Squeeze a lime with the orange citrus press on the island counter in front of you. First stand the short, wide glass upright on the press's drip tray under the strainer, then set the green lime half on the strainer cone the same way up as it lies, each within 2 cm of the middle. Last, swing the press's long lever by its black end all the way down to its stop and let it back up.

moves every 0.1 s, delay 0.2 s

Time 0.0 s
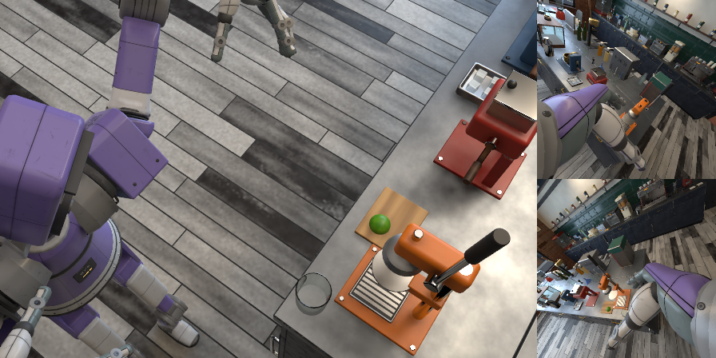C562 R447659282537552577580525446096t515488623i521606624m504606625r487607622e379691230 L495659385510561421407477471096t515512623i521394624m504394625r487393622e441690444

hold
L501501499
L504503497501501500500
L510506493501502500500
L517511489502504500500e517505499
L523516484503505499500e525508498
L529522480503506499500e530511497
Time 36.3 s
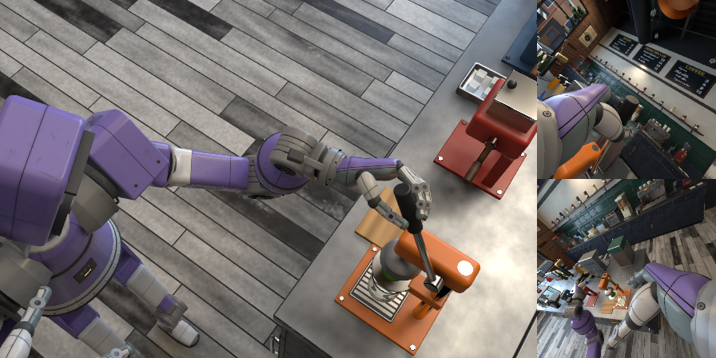C562 R447659282537552577580525446096t515488623i521606624m504606625r487607622e379691230 L552695333545504411416535459015t515463624i521435625m504430626r487427622e491775389

L478528516488500485500t500498500m500501499
L480530514488500485500t500498500i500501500
L481531513488500484500
L485530511489500486500t500498501
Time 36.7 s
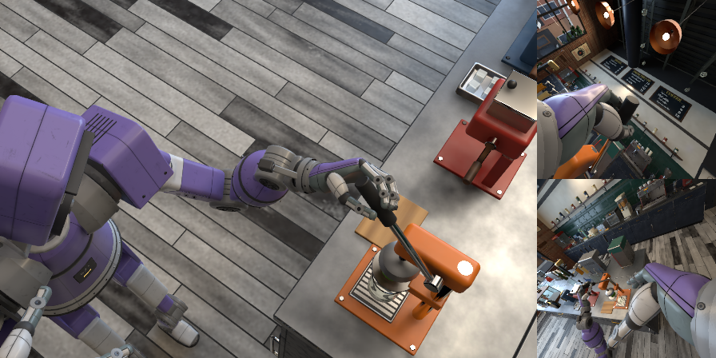C562 R447659282537552577580525446096t515488623i521606624m504606625r487607622e379691230 L542705340543479412425546452014t515460624i521434626m504429626r487427622e468795390

L488528509490500487500t500498501
L491523506492500490500
L494520504494500493500t501490495i499509497m500505498r501503499
L496515502495500495500t503478489i499516495m500509497r501505499
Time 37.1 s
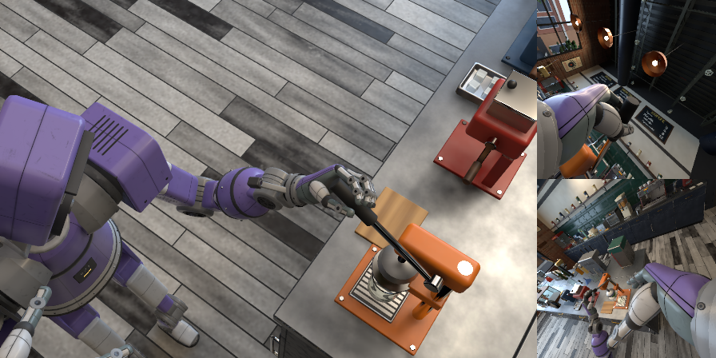C562 R447659282537552577580525445096t515488623i521606624m504606625r487607622e379691230 L535716345537458417436553445013t515459625i521433626m504429626r487427622e452801392

L498511501496500496500t504471483i499521493m500512496r501506498
L499507500t504473485i500518494
Lr500506499
Lt502476486r500505499
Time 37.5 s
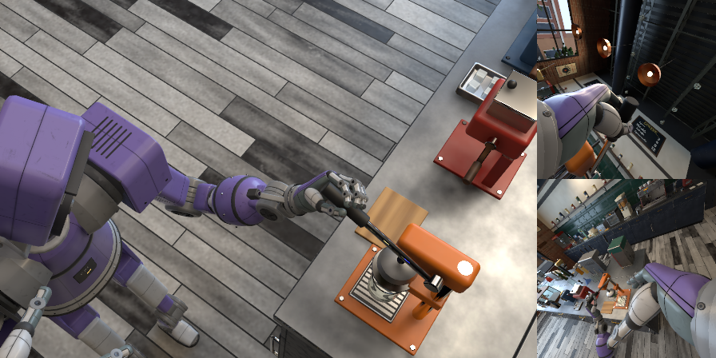C562 R447659282537552577580525445096t515488623i521606624m504606625r487607622e379691230 L534720346533449420441555441006t516455623i521437624m504431625r488428621e449802392

hold
Lt502476487r500506499
L499505500499500500500
L499507501499500499500
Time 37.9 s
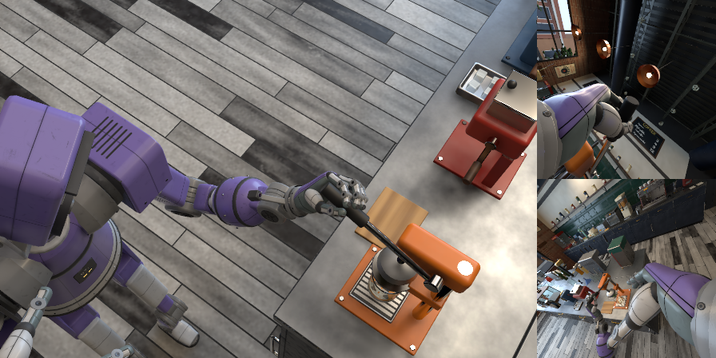C562 R447659282537552577580525446096t515488623i521606624m504606625r487607622e379691230 L534721346533449420441555441006t516455622i522437624m504431625r488428621e449802392

L498508501499501499500
Lt503474486i498517494m500509497r500505499
hold
hold
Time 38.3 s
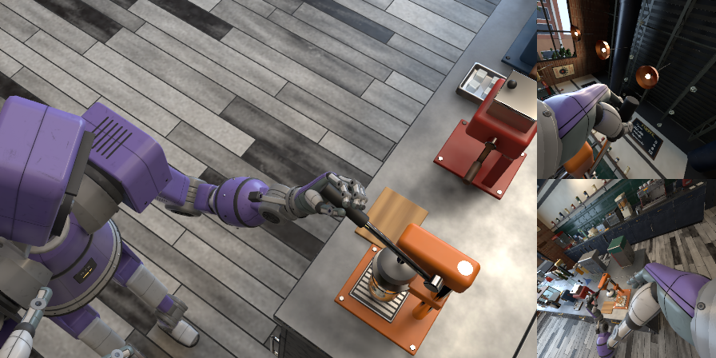C562 R447659282537552577580525446096t515488623i521606624m504606625r487607622e379691230 L533721347531448421441555441006t517455622i522437624m504430625r487428622e449802393

hold
hold
L501499500501500505500
L504490498504500508500
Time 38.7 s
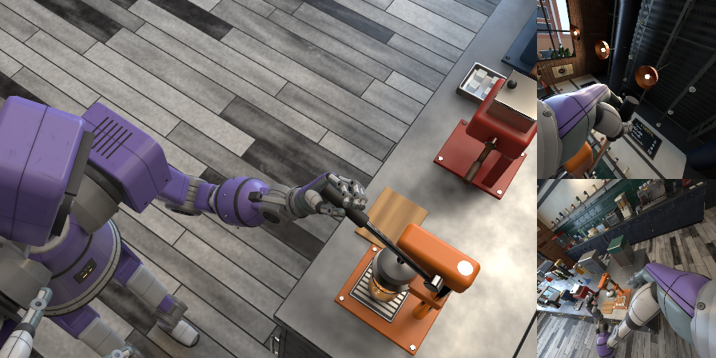C562 R447659282537552577580525446096t515488623i521606624m504606625r487607622e379691230 L533721346531448420442556441006t516454622i521436625m504430625r487427622e449802393

L509480494507500512500
L513471491510500515500e532490492
L516469488512500516500i500515495r501504499
L518470487512500516500
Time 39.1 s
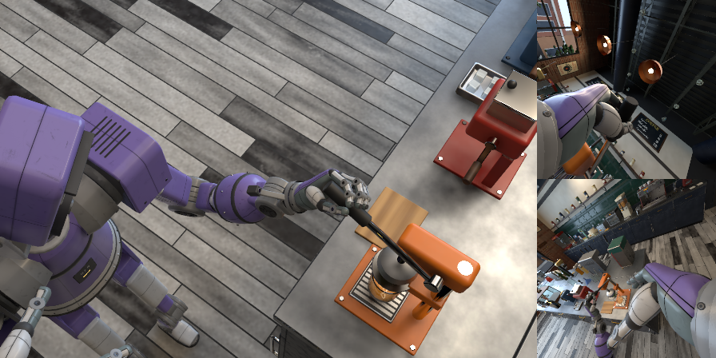C562 R447659282537552577580525445096t515488623i521606624m504606625r487607622e379691230 L536715345537459417435552445004t516454622i521438624m504431625r487428621e457800391

L520471485512500517500
L521472484511500517500
L523474484512500517500
L525476484512500517500t502479488i499512496m501504499r500505499
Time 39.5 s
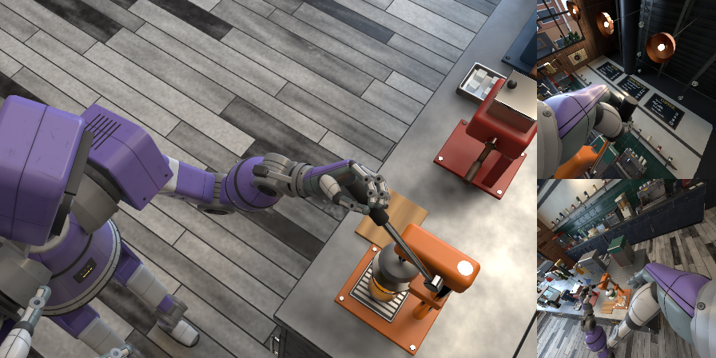C562 R447659282537552577580525445096t515488623i521606624m504606625r487607622e379691230 L543703339544483412424545453000t517451621i522441623m504435624r488428621e478788389

L526479484512499517500r500506499
L528480483512499517500m500502499
L529483482512500517500m500502499
L530486482512500516500i498513496
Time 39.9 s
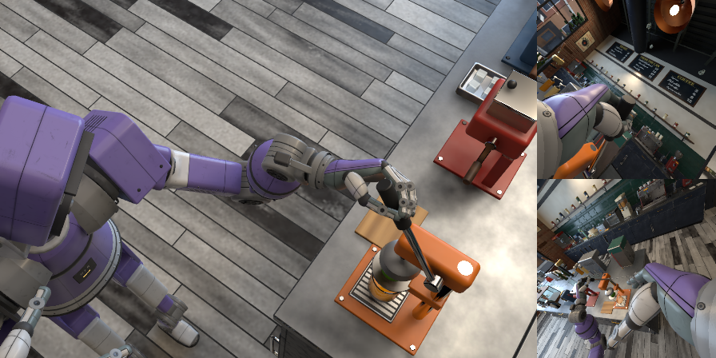C562 R447659282537552577580525445096t515488623i521606624m504606625r487607622e379691230 L553693331545508411414533460000t517450620i522441623m505437624r487428621e497766386

L531488482513499517500t502481489
L531490481512499517500
L532493480512499517500
L532496481512499516500i500514495
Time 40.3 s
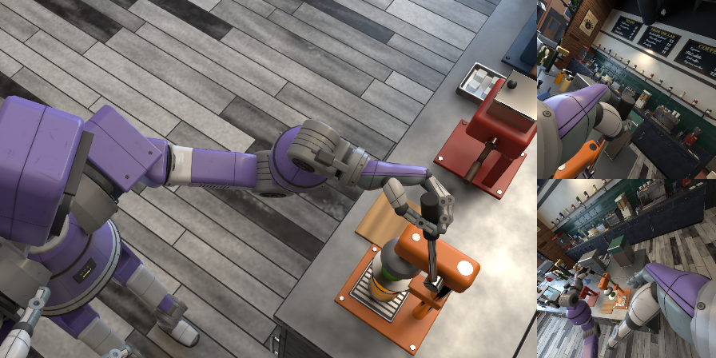C562 R446659282537552577580525445096t515488623i521606624m504606625r487607622e379691230 L565688322540533414408519465000t517450620i520441624m504437623r487429621e506744378

L527498485510499514500r500506499
L521500489508499511500
L515500493506499508500i499513495
L510501497504499505500m500501500
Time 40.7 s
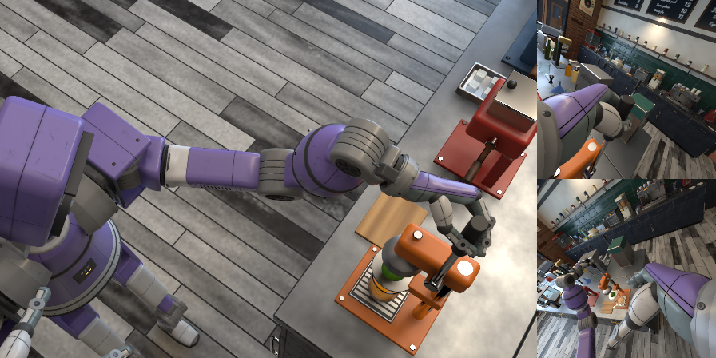C562 R447659282537552577580525445096t515488623i521606624m504606625r487607622e379691230 L577687314530553421406504467000t517450620i521441624m504437623r487429621e507726367

hold
L502500502r501506498
hold
hold
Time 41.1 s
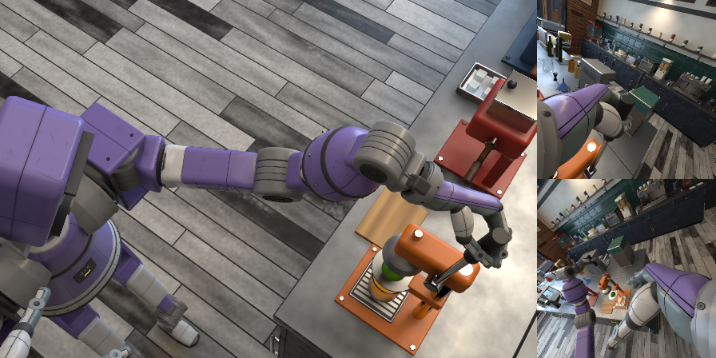C562 R447659282537552577580525445096t515488623i521606624m504606625r487607622e379691230 L580688312527559424406500467000t517450620i521441624m504437623r487429621e506722365

L502500503t502485492i499510496r500504499
L502500504t501495498i500504499r500502500
L502499504t500501500i500499500m500499500r500499500
L502499504t500501500i500498500m500498500r500498500
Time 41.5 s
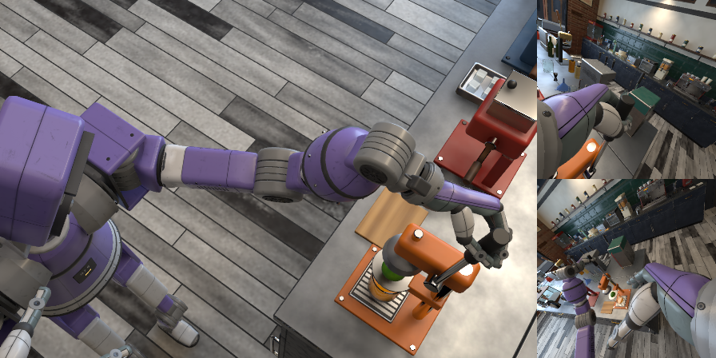C562 R447659282537552577580525445096t515488623i521606624m504606625r487607622e379691230 L580688312528558424406501466000t516450620i521441624m504437623r488429621e506721365

L502499504t500501499i500498500m500497500r500498500
L502499504t500500499i500497500m500497500r500497500
L503499503t499507500i500494500m500494500r500494500
L502499505t498522502i500487501m500488501r500489500
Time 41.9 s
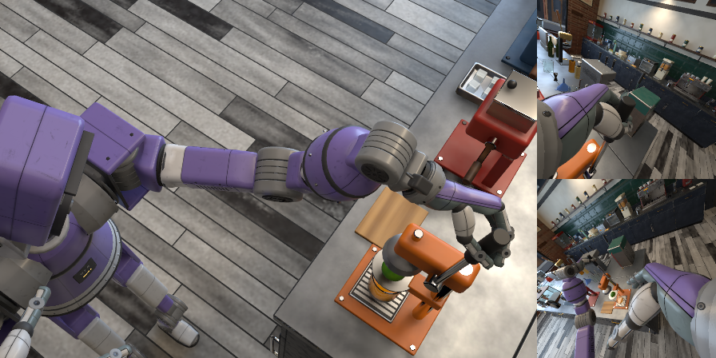C562 R447659282537552577580525445096t515488623i521606624m504606625r487607622e379691230 L581688312528558424406500466002t517455621i521439624m504435623r488428621e506721365

L498499512t498533502i500482502m500483502r500485500
L493500520t499535501i500480501m500481501r500483500
L489501530t500525501i500480501m500480501r500485500
L485503539t500516501i500483500m500483500r500484500e503514530
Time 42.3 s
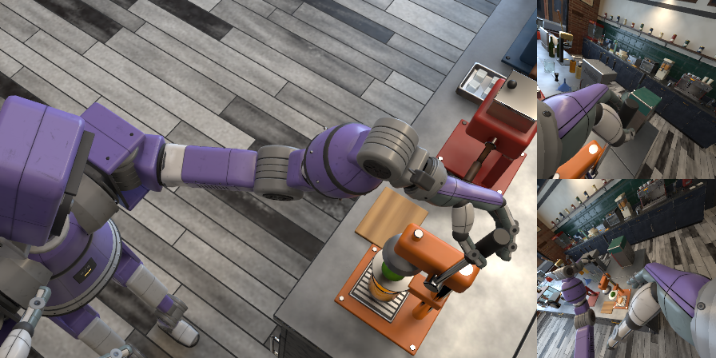C562 R447659282537552577580525446096t515488623i521606624m504606625r487607622e379691230 L580687315528559424406500466041t515479624i521424625m504421625r488414621e507722368

L481505542i500490500m500490500r500490500
L478507541i500497499m500497500r500496500
L477509535t500501500m500502500r500502500
L479509529m500504500r500504500
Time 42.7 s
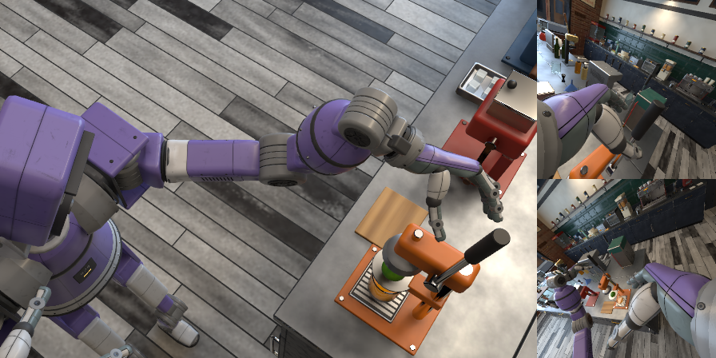C562 R447659282537552577580525446096t515488623i521606624m504606625r487607622e379691230 L573689332528558424406500466082t515500625i521405626m504402625r487397622e507729380

L483508522m500503500r500504500
L488506517r500504500
L493504510r500504500
hold
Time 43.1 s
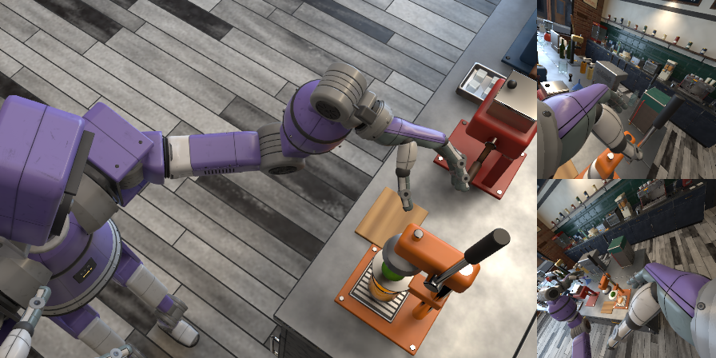C562 R447659282537552577580525446096t515488623i521606624m504606625r487607622e379691230 L565692343528558424406501466080t515501625i521405625m504405625r488401621e506735388

L500500500r500502500
hold
hold
hold
